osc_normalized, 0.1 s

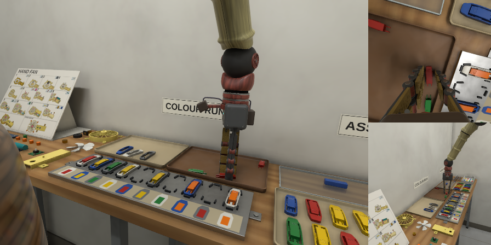R 603 -171 27, 0 0 -100, -96 -29 0, 25. Base. Camera 85 -257 267, 90 38 -22, 40 -92 4

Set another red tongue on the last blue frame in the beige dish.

[0.000, 0.000, 0.000, 0.000, 0.000, 0.000, 0.87, 0.000, 0.000, 0.000]
